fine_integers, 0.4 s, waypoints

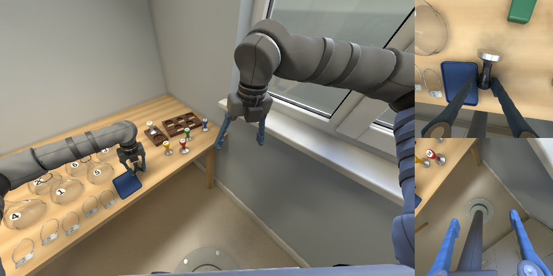R 400 -115 309, 0 0 -100, 10 -100 0, 124. L 491 333 24, -7 11 -99, 54 -83 -13, 35. Camera 101 -3 629, 71 -2 -70, -3 -100 0
39964,-11490,30943,-31364,-1564,6,12400,49114,33314,2385,-28875,-8564,567,3513

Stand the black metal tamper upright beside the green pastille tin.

39964,-11491,30942,-31364,-1563,7,12400,50128,33819,4899,-29174,-8639,470,2528
